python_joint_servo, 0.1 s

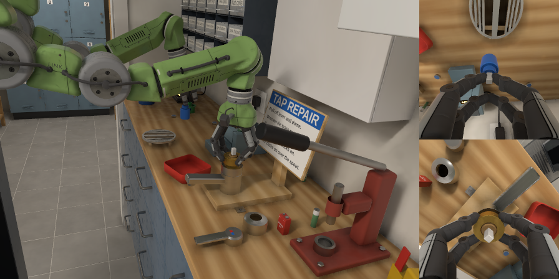R joints -11 14 50 42 132 132 -3, 583 -96 118, 0 0 -100, -83 56 0, 27, tips 20 -21 145, 18 22 145, -18 21 145, -18 -22 145. L joints 12 -28 77 68 140 123 40, 508 277 162, 29 2 -96, -6 100 0, 4, tips 18 10 146, 18 -10 146, -18 -5 145, -18 5 145. Torso joints 847. Base. Camera 379 -820 477, 17 90 -39, 98 -16 6
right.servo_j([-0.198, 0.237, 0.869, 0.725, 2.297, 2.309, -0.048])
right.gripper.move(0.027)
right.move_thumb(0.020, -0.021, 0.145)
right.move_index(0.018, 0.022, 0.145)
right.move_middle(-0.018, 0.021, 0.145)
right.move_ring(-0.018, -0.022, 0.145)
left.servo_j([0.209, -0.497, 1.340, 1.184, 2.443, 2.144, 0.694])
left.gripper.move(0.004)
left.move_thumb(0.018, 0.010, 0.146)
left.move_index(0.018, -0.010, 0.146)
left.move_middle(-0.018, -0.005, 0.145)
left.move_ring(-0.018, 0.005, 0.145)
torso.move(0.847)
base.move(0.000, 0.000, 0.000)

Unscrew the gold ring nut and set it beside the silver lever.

right.servo_j([-0.198, 0.223, 0.935, 0.649, 2.322, 2.273, -0.521])
right.gripper.move(0.012)
right.move_thumb(0.018, 0.014, 0.126)
right.move_index(0.018, -0.027, 0.112)
right.move_middle(-0.018, -0.026, 0.114)
right.move_ring(-0.018, 0.027, 0.112)
left.gripper.move(0.000)
left.move_thumb(0.018, -0.012, 0.135)
left.move_index(0.018, 0.022, 0.127)
left.move_middle(-0.018, 0.022, 0.128)
left.move_ring(-0.018, -0.022, 0.128)
